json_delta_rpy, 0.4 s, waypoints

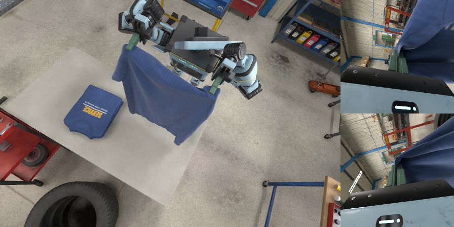R 577 -178 1505, 98 5 -18, -18 0 -98, 3. L 581 186 1509, 99 -5 -16, -16 0 -99, 3. Base. Camera 979 119 2043, -40 -5 -91, -45 88 15

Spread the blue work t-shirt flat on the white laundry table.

{"right": {"position": {"x": -0.2, "y": 0.0, "z": 0.1}, "grip": 0.04}, "left": {"position": {"x": -0.2, "y": 0.1, "z": 0.1}, "rotation": {"roll": 0.1, "pitch": 0.0, "yaw": 0.0}, "grip": 0.00}, "base": {"forward": -0.1, "left": 0.0, "turn_left": 0.0}}
